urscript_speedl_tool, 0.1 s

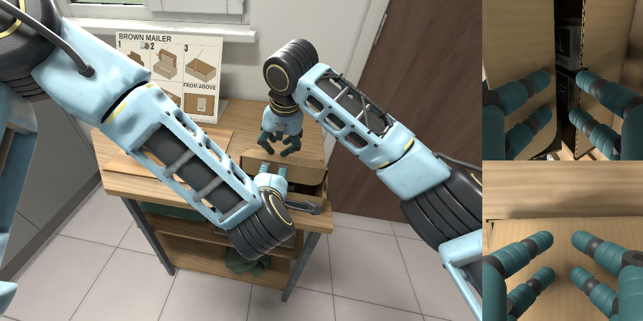R 95 338 417, 7 96 28, 97 0 -25, 14, tips 19 -15 131, 19 15 131, -19 15 131, -19 -15 131. L 70 374 322, 21 57 80, -15 82 -55, 20, tips 19 19 131, 19 -18 131, -19 -17 131, -19 14 130. Base. Head 11 43. Camera 459, 0 68 73, 100 0 0

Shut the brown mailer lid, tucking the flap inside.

speedl(in_tool([-0.022, 0.001, 0.025, 0.00, 0.00, 0.00]), a=5) # right
rq_move(223) # right
set_thumb([0.000, 0.000, 0.000]) # right
set_index([0.000, 0.000, 0.000]) # right
set_middle([0.000, 0.000, 0.000]) # right
set_ring([0.000, 0.000, 0.000]) # right
speedl(in_tool([-0.001, 0.024, -0.002, 0.00, 0.00, 0.00]), a=5) # left
rq_move(200) # left
set_thumb([0.000, 0.000, 0.000]) # left
set_index([0.000, -0.005, -0.010]) # left
set_middle([0.000, 0.000, 0.000]) # left
set_ring([0.000, 0.011, 0.012]) # left
set_base([0.000, 0.000, 0.00])
set_head([0.00, 0.00])
